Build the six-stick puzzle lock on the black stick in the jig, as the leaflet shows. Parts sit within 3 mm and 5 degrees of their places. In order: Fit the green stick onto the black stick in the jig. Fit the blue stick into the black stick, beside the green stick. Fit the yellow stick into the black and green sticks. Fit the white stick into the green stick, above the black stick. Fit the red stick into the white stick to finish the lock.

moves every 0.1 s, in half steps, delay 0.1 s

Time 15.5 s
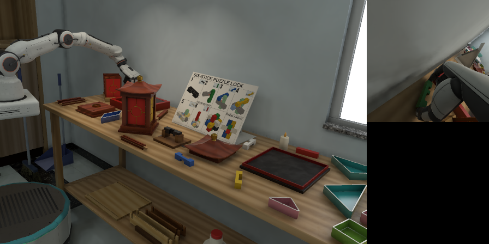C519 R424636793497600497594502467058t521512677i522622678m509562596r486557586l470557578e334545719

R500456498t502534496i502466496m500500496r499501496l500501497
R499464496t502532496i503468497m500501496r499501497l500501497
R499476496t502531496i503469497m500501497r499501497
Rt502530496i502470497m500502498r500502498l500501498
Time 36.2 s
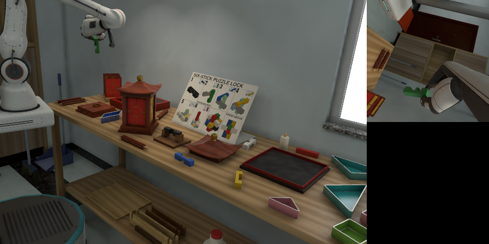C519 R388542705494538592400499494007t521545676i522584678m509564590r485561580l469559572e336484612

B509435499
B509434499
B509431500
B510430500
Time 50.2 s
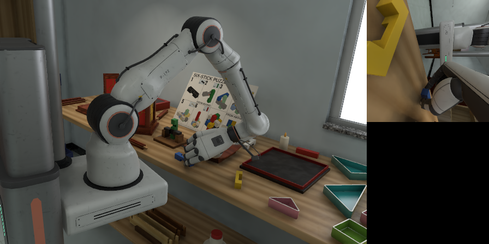C519 R517641543449567554425497434011t521542677i523586678m509562605r486557594l469556584e515516499

R498500500t501501499i500498499
Rt501509498i501491497m500500498r500500498l501500499
Rt502516495i502484494m500500495r500500496l501501496
Rt502518495r500500496
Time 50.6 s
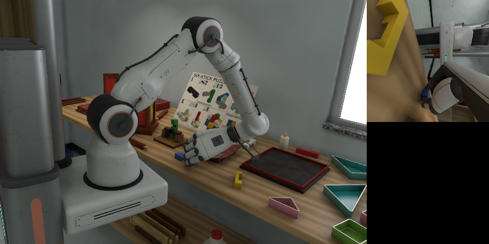C519 R517641543449567554425497434008t521543676i522583678m509562604r486557593l470556584e515517499

Rt502511497i502490497m500500495r500500496l501501496
Rm500500496r500500496l501501497
Rm500500496r500500496l500501497
Ri501490497m500500496r500501496l500501497
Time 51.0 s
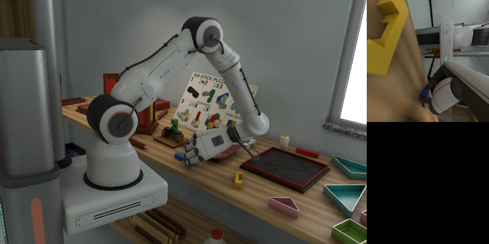C519 R517641543449567554425497434008t521544676i523583678m509562598r486557587l470557578e516517499

Rm500500496r499501496l500501497
R500494498m500500496r499501496l500501497
R500484498m500500496r499501496l500501497
R498472498m500501496l500501497
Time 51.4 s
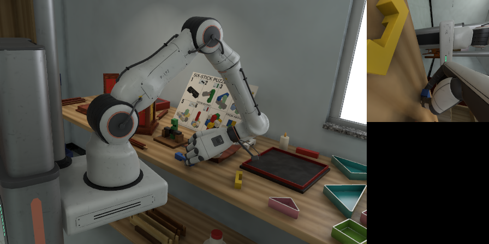C519 R517640543449567554425497434008t521544676i522583678m509563593r486558582l469559575e515516499

R498462498m500501497r500502498
R500456498
R500460500500500500500
R500470500t501513497i502488496r500502499
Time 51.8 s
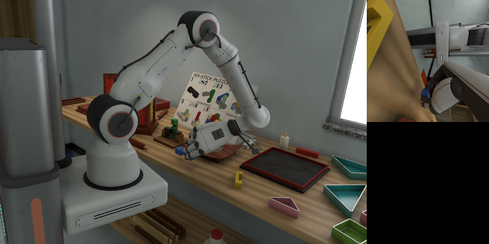C519 R517632543450567554425497434009t521544676i522583678m509564590r486560580l469560572e511511496

Rt501515496i502486495
Rt501513497i502487496m500500499
Rt501510498i502490497
hold
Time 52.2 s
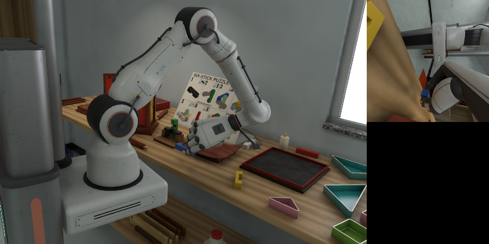C519 R517630543449567554425497434009t521544676i522583678m509564589r486561579l469560572e511510496

R494490503500504500500
R490474512500510500500
R482464522500518500500
R476462533502526500500
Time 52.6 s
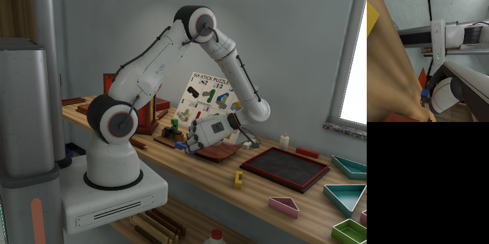C519 R516627545452567557422497438009t521543677i523583678m509564589r486561579l469560572e507507494

R471466540502532502500t501512497i501489497
R468468545502538502500t502514496i502487496
R464470548500538502500t502516496i502485495
R463472550502538500500t502518495i503482494
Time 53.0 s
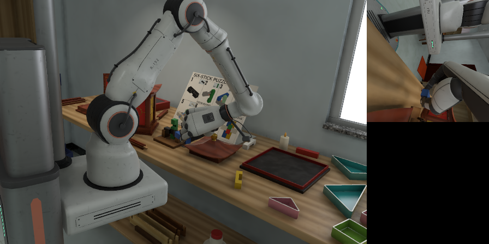C519 R511620555468567567409497459008t521544676i523583678m509564589r486561579l469560572e498499490

R465474550502540500500t502520494i503480493
R464476548502540502500t502522493i503478491
R464478548502538502500
R463478550502538500500t503522493i504478492
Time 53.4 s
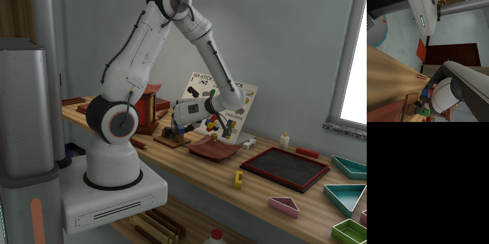C519 R504615567489567574401497488008t521544676i522583678m509564589r486561579l469560572e487492486

R463478552504538499500i504479492
R463480552504538499500
R465484550504538499500
R465484552504538499500
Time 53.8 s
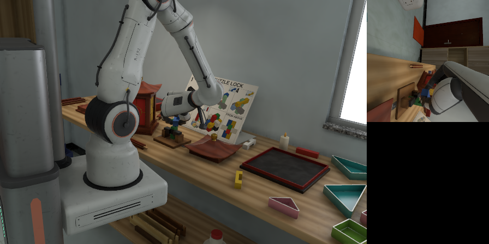C519 R498611580511566574401497516008t521544676i523583678m509564589r486561579l469560572e475488482

R463486552502538500500
R463486552502538500500
R465490550504538499500
R470492545504534499500
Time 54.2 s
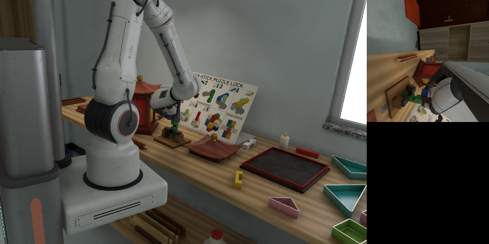C519 R491608592532566568410497544008t521545676i523583678m509564589r486561579l469560572e465485479

R471496540504530499500
R475506537504526499500
R478518533502522500500
R481528530502520500500
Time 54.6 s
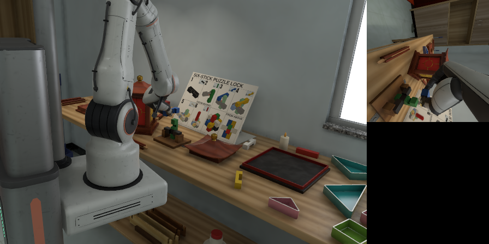C519 R486609600546565560423497563008t521545676i523583678m509564589r486561579l469560572e463486482

R489546514502512500500
R494560501
R500552498
R500538498t503518495i502481494
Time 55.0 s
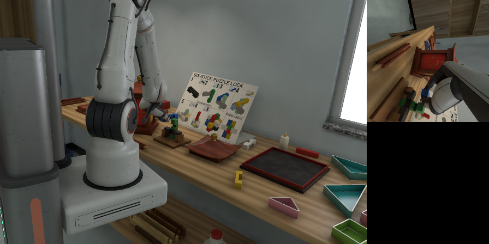C519 R485620603551565556428496569008t521545676i523583678m509564589r486561579l469560572e464489493

R500518498t503516496i502484495
Rt502509498i501490497
hold
R502498498
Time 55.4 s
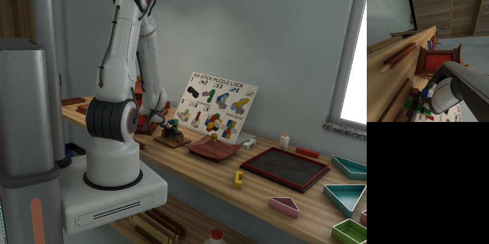C519 R485623604551565557428496569009t522544676i523583678m509564589r486561579l469560572e465490496

R501500496
R505504483504498497500
R507508472506496497500
R508508476t501512497i501489496
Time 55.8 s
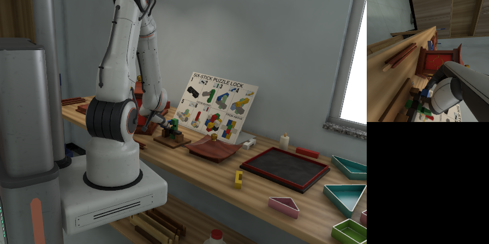C519 R485624601551564558427496568009t522543677i523583678m509564589r486561579l469560572e466490496

R508508486502500500500
R505510493t501511497i502490497
R503512495
R501514496
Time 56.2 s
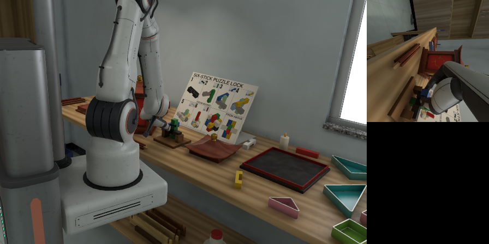C519 R486626599551563559426495568009t522544676i523583678m509564589r486561579l469560572e467491498

R502512498t501510498
R502508498
hold
hold
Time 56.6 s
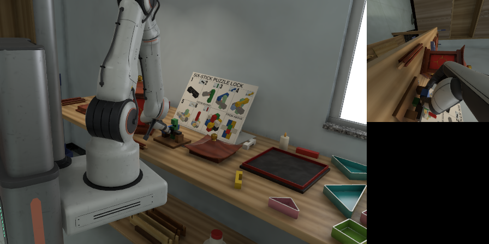C519 R487629599551563559427495568009t522544677i523583678m509564589r486561579l469560572e468492500

R500498498i501490497
Rt500505499i500495499
Rt500499500i500501500
hold
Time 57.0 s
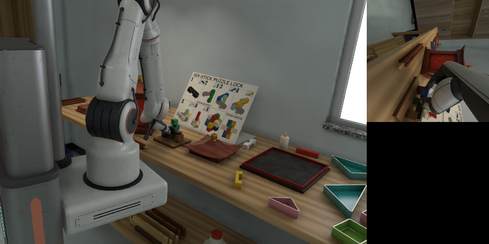C519 R487629599551563559427495568009t522543677i523584679m509564589r486561579l469560572e468492500

Rt500498500i500501500
Rt500498500i500502500
R502496498t500497500i499503500
R502476498t500492500i499511500m500500503r500499502l500499502
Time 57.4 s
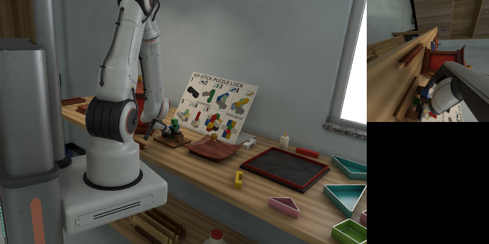C519 R487629599551563559427495568013t521541677i523586679m509564589r486561579l469560572e468492500

R504454497t500488500i499515500m500498510r500497509l501497508
R522444500t500485500i499518500m500499507r500498506l501498505
R545444501t500484500i499517500m499499510r500496506l501498508
R574450506t500483500i500517500m499500508r500497505l501499506
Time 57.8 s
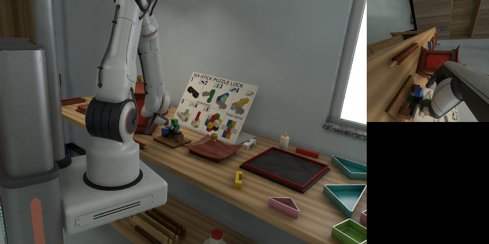C519 R490619599551562560426495568036t521526677i522605679m509562597r486559586l469557578e466488489

R591458507t500483499i500517499m500500507
R591454507500500498500t500483499i500517499r500500503
R585444506497498493500t500484500i500515500r500501502l500500501
R577450499492500479500t500491500r500501502
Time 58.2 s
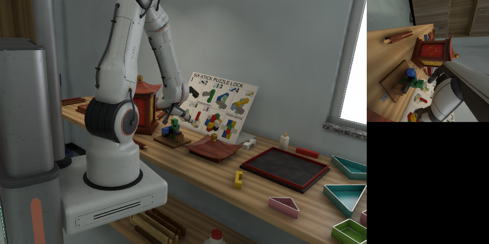C519 R508609600551562560426496567069t521504676i521627678m509562605r486556592l470556584e469487484

R576464491488504470500t500497500i500504500
R571476486485506466500
R570480482483506465500
R567488477481504465500
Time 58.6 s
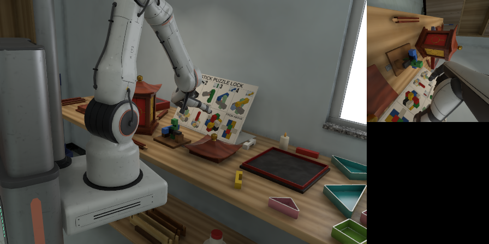C519 R526602598564555553429519568078t521499676i521634678m509562605r486557593l470556584e468486481

R562490474481504467500
R561490470479504467500
R559490468479504467500
R556490465478504470500
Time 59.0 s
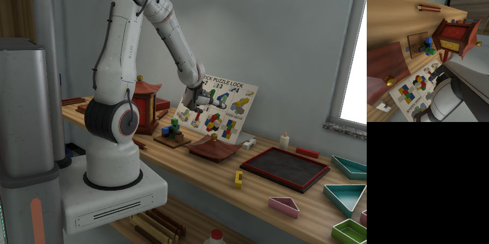C519 R541599592578545544438545564078t521498676i521634678m509562605r486557593l470556584e468486480

R552494462474504472500
R550492462472504473500
R547492460472504473500
R543492457471502475500
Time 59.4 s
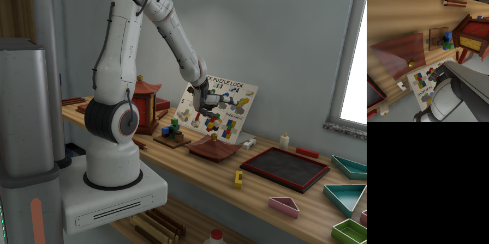C519 R553597584587534534452568555078t521498676i521634678m509562605r486557593l470556584e468486480

R540496454469502477500
R536496454468500480500
R532496455466500480500
R528498454464500483500
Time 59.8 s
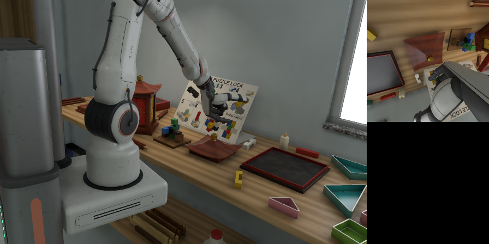C519 R563595574593526527465586538078t521498676i521634678m509562605r486557593l470556584e468486481

R523498453464500484500
R519500451463500489500
R517502452463498489500
R513502453462498491500
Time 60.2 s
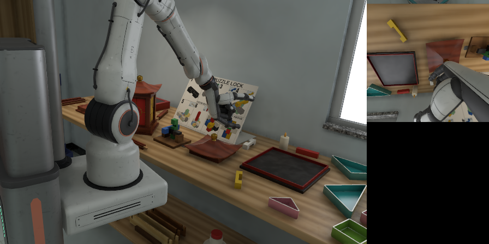C519 R569595564595523522474596513078t521498676i521634678m509562605r486557593l470556584e469487482

R510502455462498493500
R508504456462498495500
R505506454463496497500
R501506455461496499500
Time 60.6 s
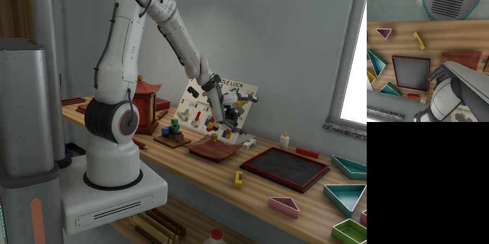C519 R572595554596523518479597485078t521498676i521634678m509562605r486557593l470556584e470487484

R500508457462496501500
R496508460462496503500
R494508460462496505500
R492510461463496507500
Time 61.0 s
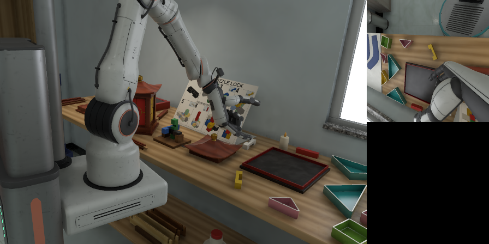C519 R572596545595529515480589458078t521498676i521634678m509562605r486557593l470556584e472488486

R492512461463494509500
R491512463463494509500
R489512463463494511500
R485516464464494513500
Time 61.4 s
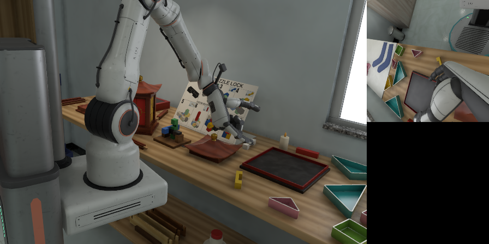C519 R571598537592538511478572435078t521498676i521634678m509562605r486557593l470556584e473489489

R485516464464494513500
R485516466464494515500
R484518469467494517500
R482522469467494517500
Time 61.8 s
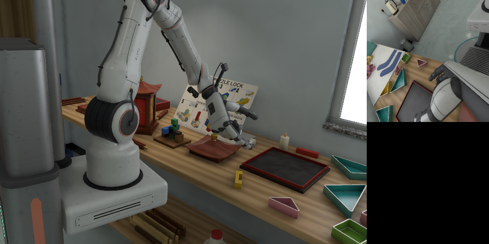C519 R568602529587549504475550417078t521498676i521634678m509562605r486557593l470556584e475491492

R482524469467494517500
R482526469467494519500
R482528471469494520500
R482538471469494520500
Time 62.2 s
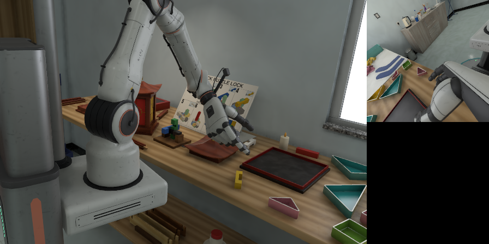C519 R564608522579561495475525406078t521498676i521634678m509562605r486557593l470556584e478493497

R480546471469494520500
R481554473477496517500
R483556477484498511500
R489546484491498508500
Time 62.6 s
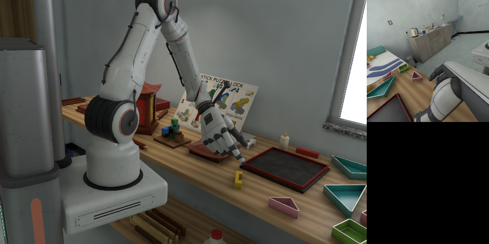C519 R560619516571569486477503403078t521498676i521634678m509562605r486557593l470556584e483499505

R494532491
R497516494
hold
R498498498500500500500
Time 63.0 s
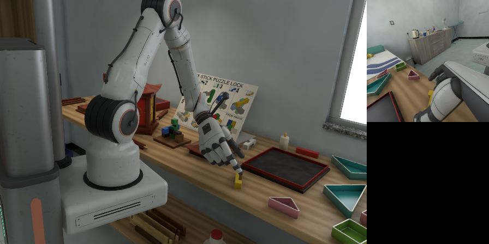C519 R559625515569570484478500402078t521498676i521634678m509562605r486557593l470556584e485501507

hold
R500500498
R500512498
R500526498500502502500
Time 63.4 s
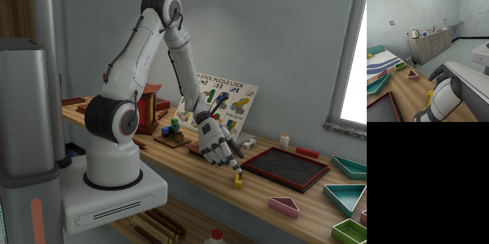C519 R558626515569570484478499402078t521498676i521634678m509562605r486557593l470556584e485501508

R500538498
R497546496
R497544496500500500500
R500538498
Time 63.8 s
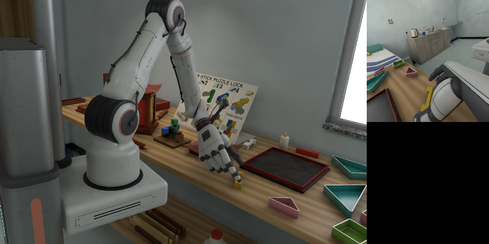C519 R558635514569571483477499403078t521498676i521634678m509562605r486557593l470556584e489507513

R500528498
R498520498
R498508498
hold
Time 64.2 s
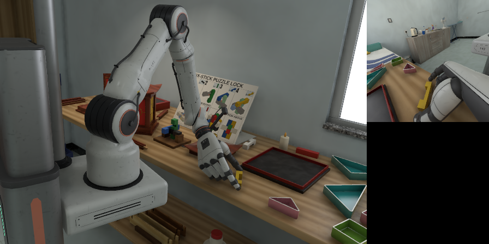C519 R558641514569571483477499403078t521498676i521634678m509562605r486557593l470556584e490510516

hold
Rt500504500i500498500
Rt500509500i500492500
Rt500513500i500488500
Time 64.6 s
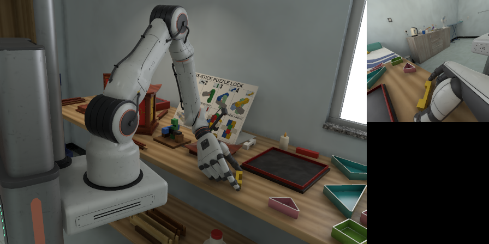C519 R558641514569571483477499403073t521503676i521631678m509562605r486557593l470556584e490510516

Rt500511500i500489500
Rt500510500i500492500m500500499r500500499l500500499
Rt501523499i502478499m500500496r500501497l501500496
Rt502538496i503463496m500500495r500500496
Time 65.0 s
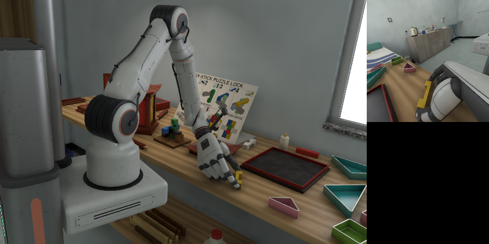C519 R558641514569571483477499403060t521511676i521623678m509562603r486557592l470556583e490510516

Rt502541495i503460495m500500495r500500496l501501496
R500498498t502541494i503460494m500500496r499500496l501501496
R500490498t502538495i503463496m500500496r499500496
R500478498t502535495i503466496m500500496r500501496l500501497
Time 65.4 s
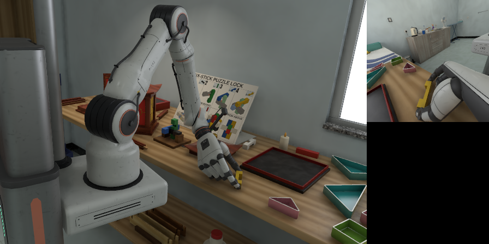C519 R558640514569571483477499403059t521512677i521622678m509562597r486557586l470557578e490509516

R500466498t502532496i502468497m500500496r500501496l500501497
R500458498t502530497i502470498m500500496r500501496l500501497
R500458498t502527497i502473498m500500496r500501497l500501497
R500464498t501525498i502474498m500501496r499501497
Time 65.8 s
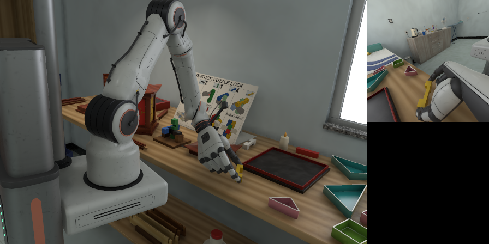C519 R558632514568571483477499403059t521512677i521623678m509562592r486558582l469558574e487504511

R502480498r499502498l500501498
R502494498i502475498m500501498
hold
Rr500502499
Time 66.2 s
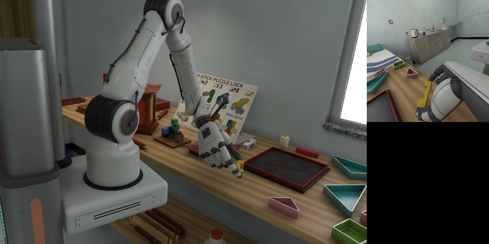C519 R558629514568571483477499403060t521512677i521622678m509564589r486560580l469559572e486503510

R502498500500500498500
R514490508501494494500t501524498
R529482515502488489500
R543472524503482485500i501476499
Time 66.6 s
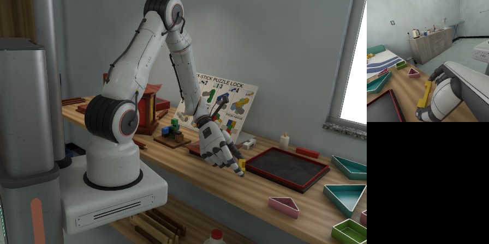C519 R562627516572568486481500402060t521512677i521622678m509564589r486561579l469559572e486503510

R553466533504476481500
R557460542506472477500
R558454548508470476500i502474498
R553452555510470478500t501526498i502473498
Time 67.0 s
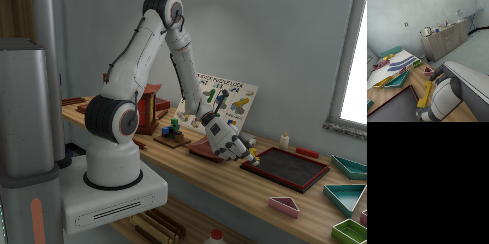C519 R575619526583556504501505400060t521512677i521623678m509564589r486561579l469559572e486501508

R548450558508468478500
R540450561508468478500
R537450566508466480500
R529452568508466480500
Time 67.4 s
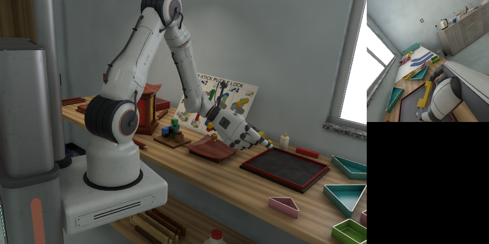C519 R585607542587542527525509404060t521512677i521622678m509564589r486561579l469559572e485500506

R523452569509466482500
R516452570509464484500
R508452572507462484500
R500454571508464486500t501525498i503474499
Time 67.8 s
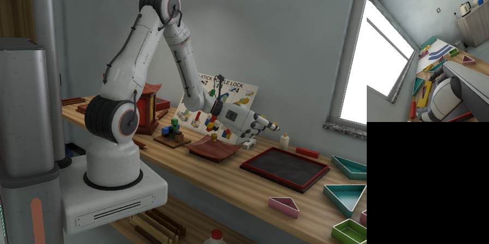C519 R589597559581529550550509414060t521512677i521622678m509564589r486561579l469559572e484498503

R494454574508464486500
R488458574506462489500
R481462573504460489500t501527497i502472497
R473462572502460489500t502530497i502469497
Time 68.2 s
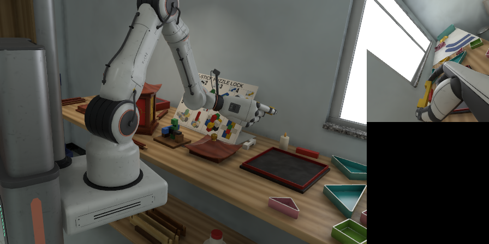C519 R586587577567520571572506431060t521512677i522622678m509564589r486561579l469559572e482496501

R467466570502460491500
R460468567500460492500t501529497i501471497
R455474564499460494500t501528498i501473498
R449476561499460494500t502527498i502474498
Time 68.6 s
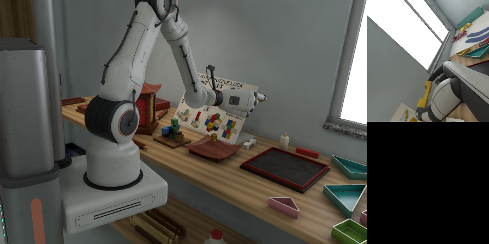C519 R577581593545517588589501454060t521512677i521622678m509564589r486561579l469559572e481495498

R446482555497460494500t501526498
R438488551495460495500
R436490547493460495500
R431494542493460495500
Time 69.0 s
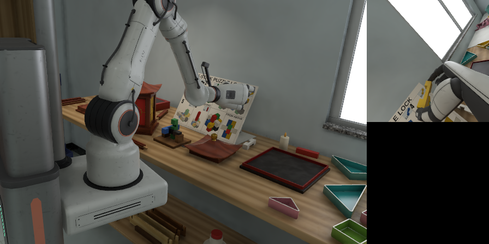C519 R563578606520519596598496481060t521512677i522622678m509564589r486561579l469559572e480493496

R430500536491462496500
R426506529487462496500
R425508523487462496500
R425514514485462497500
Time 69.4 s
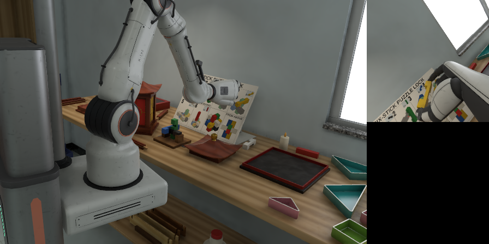C519 R546580613494526596599493508060t521512677i522622678m509564589r486561579l469559572e478492494

R426520508483464495500
R427524502483464495500
R428528496481464496500
R430532487478466494500
